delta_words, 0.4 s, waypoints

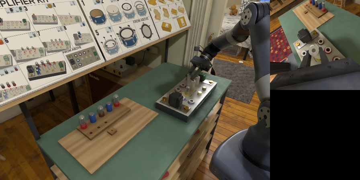R 309 478 881, -62 71 -34, -47 1 88, 29. Base. Camera 647, -1 54 84, 100 2 0

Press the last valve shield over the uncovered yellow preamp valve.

R right 1 down 6 near 1 close 11 B500500500
